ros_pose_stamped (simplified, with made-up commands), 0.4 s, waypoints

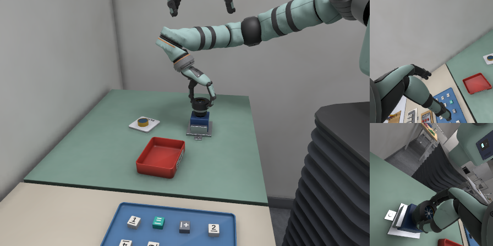R 411 -324 100, 0 0 -100, -79 62 0, 46, tips 15 9 105, 18 67 105, 3 67 105. L 463 -72 397, 0 0 -100, -100 0 0, 81, tips 13 10 103, 18 -89 104, 3 -90 105. Base. Camera 558 409 448, -11 -86 -49, -99 13 0
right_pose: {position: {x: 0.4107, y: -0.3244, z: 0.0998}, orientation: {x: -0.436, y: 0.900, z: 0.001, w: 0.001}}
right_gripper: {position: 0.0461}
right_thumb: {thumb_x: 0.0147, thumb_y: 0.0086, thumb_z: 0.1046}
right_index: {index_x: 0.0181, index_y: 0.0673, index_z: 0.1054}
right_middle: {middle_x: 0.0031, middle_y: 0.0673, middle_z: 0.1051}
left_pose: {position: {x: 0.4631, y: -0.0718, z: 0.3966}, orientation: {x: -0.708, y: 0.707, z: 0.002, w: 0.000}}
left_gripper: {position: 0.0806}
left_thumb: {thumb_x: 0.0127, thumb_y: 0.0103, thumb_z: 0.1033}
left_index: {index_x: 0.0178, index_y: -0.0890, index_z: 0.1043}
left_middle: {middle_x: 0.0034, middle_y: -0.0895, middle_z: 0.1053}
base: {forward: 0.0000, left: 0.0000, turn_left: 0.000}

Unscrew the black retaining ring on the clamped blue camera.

right_pose: {position: {x: 0.4122, y: -0.3227, z: 0.1029}, orientation: {x: -0.610, y: 0.793, z: 0.003, w: 0.001}}
right_gripper: {position: 0.0309}
right_thumb: {thumb_x: 0.0127, thumb_y: 0.0366, thumb_z: 0.0986}
right_index: {index_x: 0.0171, index_y: 0.0513, index_z: 0.1024}
right_middle: {middle_x: 0.0041, middle_y: 0.0595, middle_z: 0.1031}
left_pose: {position: {x: 0.4631, y: -0.0707, z: 0.3965}, orientation: {x: -0.707, y: 0.707, z: 0.002, w: -0.001}}
base: {forward: -0.0001, left: 0.0000, turn_left: 0.000}
